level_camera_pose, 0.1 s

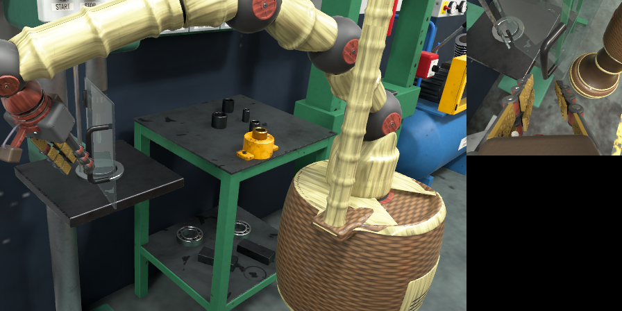R -268 422 802, 18 81 56, 95 -1 -30, 36. Camera 667, 4 43 90, 100 -9 0
R433605451518581556595499470036

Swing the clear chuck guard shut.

R435607457
